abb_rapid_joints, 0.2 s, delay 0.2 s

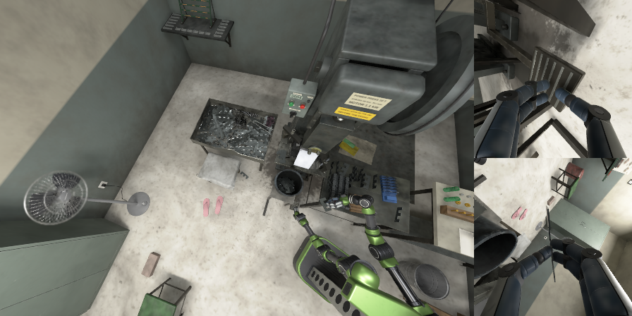R joints -52 68 46 34 -88 -105, 378 472 841, -75 57 -32, -56 -30 78, 0, tips 0 -9 144, 12 4 145, -12 4 146. L joints 60 -4 68 0 -65 -25, 307 533 193, 52 36 -77, -63 -44 -64, 9, tips 0 12 144, 12 -14 146, -12 -14 146. Torso joints 229. Base. Camera -38 898 2167, 21 27 -94, 61 -79 -9
T_ROB_R: MoveAbsJ [-51.9,67.7,46.3,34.3,-88.4,-105.0], vmax, fine, tool0;
T_ROB_R: g_MoveTo 0.0;
T_ROB_R: Set_thumb [0.0,-8.6,143.9];
T_ROB_R: Set_index [11.5,4.3,145.0];
T_ROB_R: Set_middle [-11.5,4.0,145.7];
T_ROB_L: MoveAbsJ [59.6,-3.9,68.2,0.1,-64.7,-24.8], vmax, fine, tool0;
T_ROB_L: g_MoveTo 8.8;
T_ROB_L: Set_thumb [0.0,12.1,144.2];
T_ROB_L: Set_index [11.5,-13.5,146.3];
T_ROB_L: Set_middle [-11.5,-14.0,146.4];
Set_torso [229.5];
Set_base [0.0,0.0,0.0];

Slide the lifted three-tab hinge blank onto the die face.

T_ROB_R: MoveAbsJ [-51.9,67.5,46.7,34.3,-88.5,-104.9], vmax, fine, tool0;
T_ROB_R: Set_thumb [0.0,13.5,131.8];
T_ROB_R: Set_index [11.5,-16.7,133.0];
T_ROB_R: Set_middle [-11.5,-17.3,133.1];
T_ROB_L: MoveAbsJ [69.7,-17.2,101.1,7.6,-76.4,-43.1], vmax, fine, tool0;
T_ROB_L: g_MoveTo 20.7;
T_ROB_L: Set_thumb [0.0,19.9,145.3];
T_ROB_L: Set_index [11.5,-18.7,146.9];
T_ROB_L: Set_middle [-11.5,-18.5,147.2];
Set_base [-0.1,-0.1,0.0];
